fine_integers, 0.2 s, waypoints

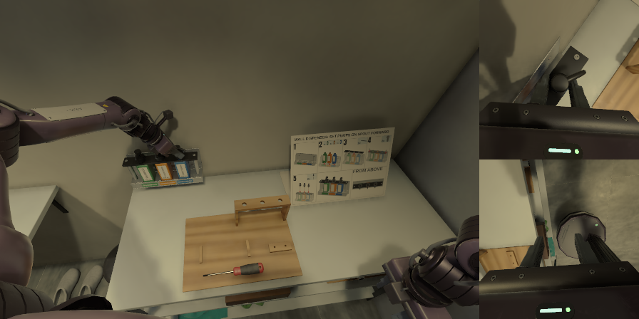R 326 -278 230, 2 -4 -100, -92 -38 0, 50. L 630 409 219, 38 -28 -88, -59 -81 0, 31. Base. Head 16 47. Camera 134 22 810, 65 19 -73, 28 -96 0
32576,-27760,23045,25913,-17357,627,5018,62961,40941,21905,27666,-9005,6912,3106,0,0,0,2798,8197

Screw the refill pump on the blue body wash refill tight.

32536,-27773,23060,25871,-17319,613,5018,62865,41111,21801,27711,-8868,6906,4606,-51,24,7,2767,8196
